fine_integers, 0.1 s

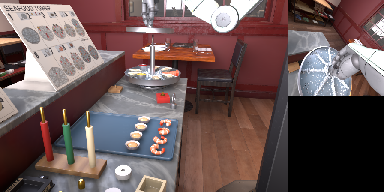R 340 -583 338, 1 2 -100, -16 -99 -2, 15, tips 21 39 148, 30 69 149, 8 76 150, -13 52 67. Base. Camera 959 430 404, -47 -81 -36, -86 50 0
34013,-58281,33755,-31155,2568,-63,1481,2054,3867,14798,3025,6935,14925,813,7581,15024,-1332,5195,6707,0,0,0

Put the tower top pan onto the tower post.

31033,-60149,33166,-31204,2615,-27,0,2089,6064,14002,2869,6013,14571,748,6232,14444,-1330,5199,6700,1,1,2
